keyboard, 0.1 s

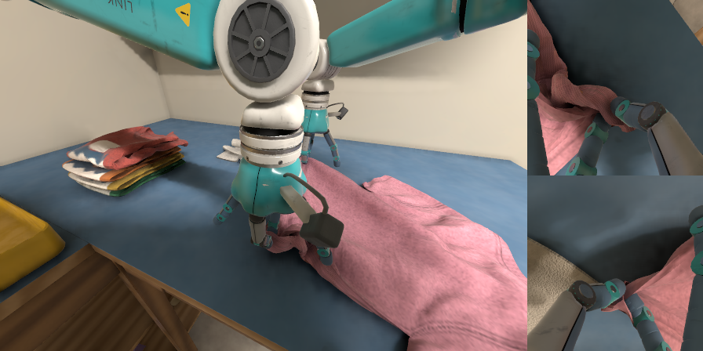R 112 202 417, 0 100 1, -39 1 -92, 0, tips 0 2 121, 76 0 122, 0 16 121, -76 0 122. L 7 202 163, 0 100 0, -39 0 -92, 0, tips 0 4 124, 77 0 122, 0 -9 127, -83 0 119. Base. Head 3 32. Camera 252, 0 52 85, 100 0 0

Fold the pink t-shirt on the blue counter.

R> x1 L> a1 s2
